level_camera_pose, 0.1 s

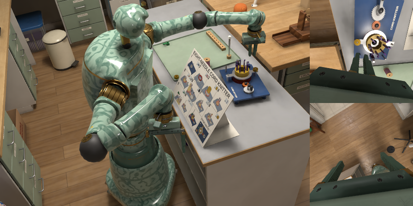R -73 958 776, -1 91 -42, -100 -1 -1, 110. L 388 1063 1470, -1 100 0, -100 -1 1, 13. Base. Camera 1241, -8 68 73, 99 12 0
R482739444499591458400499499110 L597766617499600500400499501013 B500500500

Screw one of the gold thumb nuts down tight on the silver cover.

L598766617500600499401500484013
